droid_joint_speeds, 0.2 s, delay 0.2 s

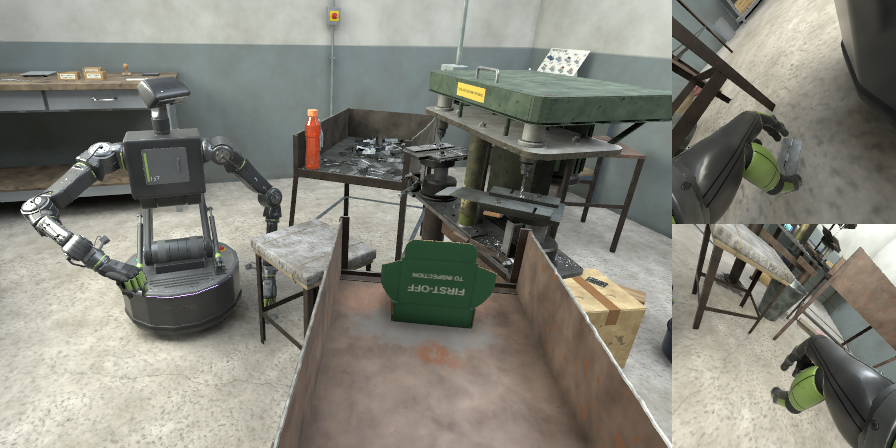R joints 63 39 -72 76 106 -48 -51, 560 -120 456, 7 20 -98, 34 92 21, 17, tips 14 24 124, 15 69 125, 6 44 74, -10 40 66, -21 39 60. L joints -11 43 -55 58 51 18 -5, 185 344 52, 1 -1 -100, -94 33 -2, 62, tips 15 -8 124, 24 -85 125, 6 -85 125, -10 -40 66, -21 -39 60. Torso joints 9. Base. Camera 1883 81 1253, -86 30 -41, 32 95 2

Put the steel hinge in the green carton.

[0.00, 0.00, 0.00, 0.00, 0.00, 0.00, 0.00, 0.82, 0.000, 0.000, 0.000, 0.000, 0.000, 0.000, 0.000, 0.000, 0.000, 0.000, 0.000, 0.000, 0.000, 0.000, 0.000, -0.33, -0.49, 1.07, 0.05, 0.36, -0.33, -0.70, 0.35, 0.000, 0.000, 0.000, 0.000, 0.000, 0.000, 0.000, 0.000, 0.000, 0.000, 0.000, 0.000, 0.000, 0.000, 0.000, 0.000, 0.000, 0.000, 0.00]
